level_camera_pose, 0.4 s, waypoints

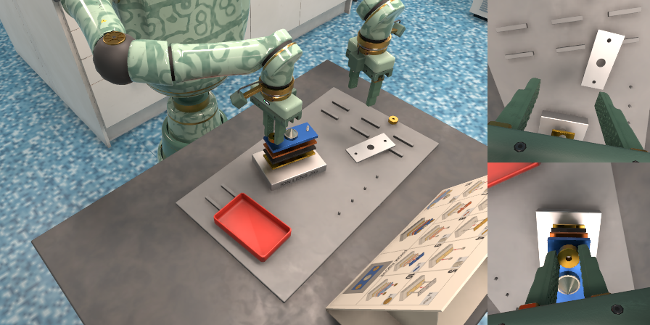R 52 652 668, 0 100 1, -62 -1 78, 23. L 267 633 790, 1 100 -1, 41 -1 -91, 64. Base. Camera 1668, -2 74 67, 100 2 0
R513663417500600501438499578023 L567658448501600499541499409064 B500500500

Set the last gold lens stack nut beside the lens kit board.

R513663417501600501400501493020
